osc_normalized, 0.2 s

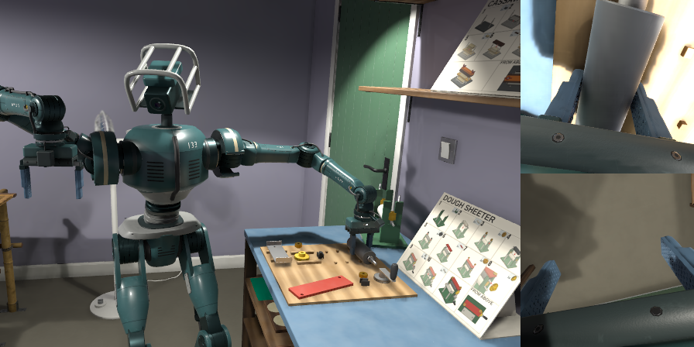R 332 -362 323, 0 -1 -100, 34 94 -1, 110. L 370 606 31, 1 0 -100, -26 -97 0, 50. Base. Camera 1455 -366 630, -87 44 -23, 45 89 4

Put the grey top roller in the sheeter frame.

[0.000, 0.000, 0.000, 0.000, 0.000, 0.000, -1.00, -0.010, 0.017, 0.158, 0.001, -0.002, -0.008, 0.34, 0.000, 0.000, 0.000]
